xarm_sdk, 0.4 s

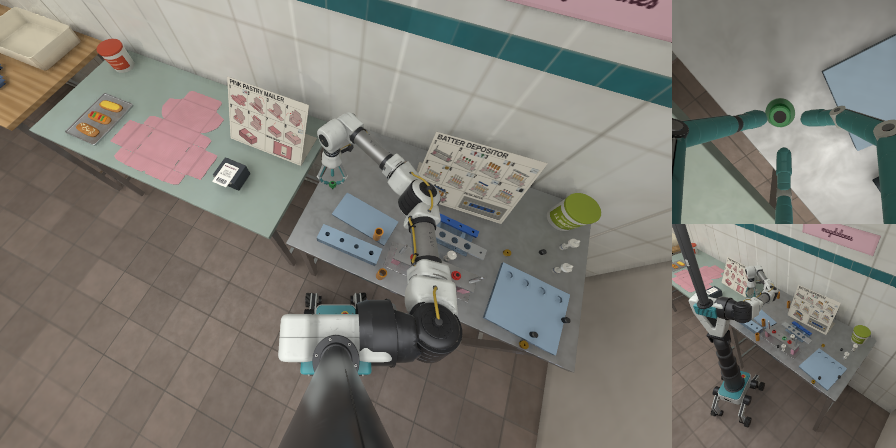R 634 13 93, 0 0 -100, -100 0 0, 37, tips 0 -25 200, 22 13 199, -21 12 200. Base. Head 0 69. Camera 38 -5 1095, 36 0 -93, 0 -100 0
arm.set_servo_cartesian([634.5, 13.0, 93.2, -179.8, 0.2, -90.1])
arm.set_gripper_position(181)
arm.move_thumb(0.0, -25.3, 199.7)
arm.move_index(21.7, 12.6, 199.3)
arm.move_middle(-21.5, 12.4, 199.7)
base.move(0.0, 0.0, 0.0)
head.move(0.0, 68.6)

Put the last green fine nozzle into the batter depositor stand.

arm.set_servo_cartesian([636.2, 11.5, 90.6, -179.9, 0.1, -99.0])
arm.move_index(21.5, 12.2, 199.5)
arm.move_middle(-21.4, 12.3, 199.7)
base.move(0.0, -0.1, 0.0)
